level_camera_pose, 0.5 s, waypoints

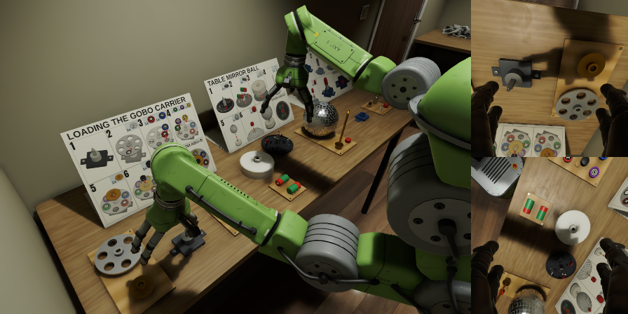R 169 431 804, -1 100 -1, -94 -1 34, 126, tips 18 -74 147, 18 74 147, -18 74 147, -18 -74 147. L -159 578 437, -20 97 13, -68 -5 -74, 126, tips 18 74 147, 18 -74 147, -18 -74 147, -18 74 147. Base. Camera 699, 1 61 79, 100 -2 0
R542608451499600499406499534126t500500500i500500500m500500500r500500500 L460644359480597513432495426126t500500500i500500500m500500500r500500500 B500500500

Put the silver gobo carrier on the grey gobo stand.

L461644362471594519405469507126
